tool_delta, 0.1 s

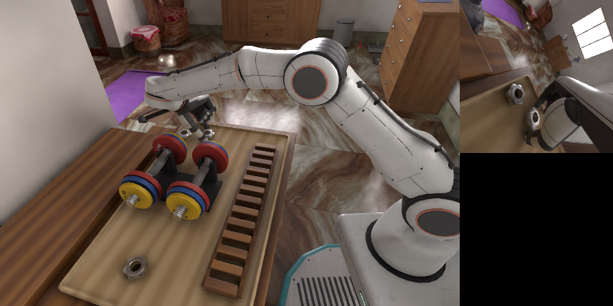R -115 567 790, 41 91 3, -2 -3 100, 39, tips 19 24 177, 22 107 178, 9 62 105, -14 57 94, -30 56 85. Base. Camera 596, -3 65 76, 100 4 0

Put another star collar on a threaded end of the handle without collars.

R500501503499500500483t502512500i500489500m500500500l500500500 B500500500
